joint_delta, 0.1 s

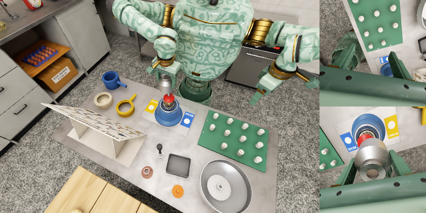R joints 130 25 -108 104 144 -96 108, 457 -80 255, -2 0 -100, -10 -99 0, 69. L joints 137 64 -107 117 -110 120 -109, 421 301 296, 0 0 -100, 87 -50 0, 73. Torso joints 260. Base. Camera 901 115 758, -50 -27 -82, -42 90 -4

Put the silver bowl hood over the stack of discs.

R490471504471493508499490 L500500501501501500501500
